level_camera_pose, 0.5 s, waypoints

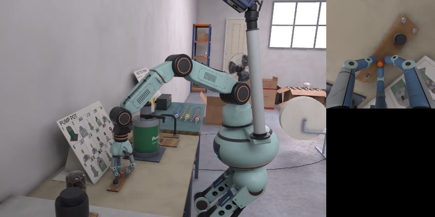R -170 551 1082, 0 100 0, -100 0 10, 25, tips 0 -20 147, 17 10 147, -18 10 147. Base. Camera 582, 0 24 97, 100 -2 0
R458638520500600500400500510025t500500500i500500500m500500500 B500500500

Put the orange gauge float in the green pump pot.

R458638520500600500400500510012t500507500i494496500m505496500
